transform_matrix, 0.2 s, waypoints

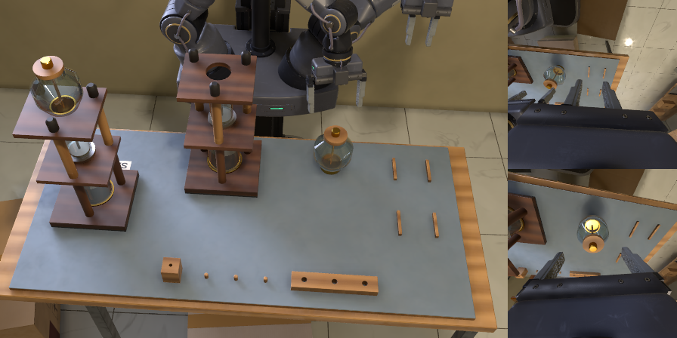R 315 207 223, 27 6 -96, -24 97 0, 110. L 173 402 317, 26 -1 -97, 0 100 -1, 38. Base. Camera 1317 86 1280, -60 -5 -80, -7 100 0
right matrix: -0.933 -0.238 0.269 0.315 -0.230 0.971 0.063 0.207 -0.277 -0.003 -0.961 0.223; gripper: 0.110
left matrix: -0.967 0.002 0.256 0.173 0.000 1.000 -0.009 0.402 -0.256 -0.009 -0.967 0.317; gripper: 0.038
base: 0.000 0.000 0.000

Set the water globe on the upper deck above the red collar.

right matrix: -0.949 -0.179 0.259 0.322 -0.173 0.984 0.045 0.212 -0.263 -0.002 -0.965 0.191
left matrix: -0.965 0.000 0.262 0.174 0.000 1.000 0.000 0.403 -0.262 0.000 -0.965 0.317
base: 0.000 0.001 0.001
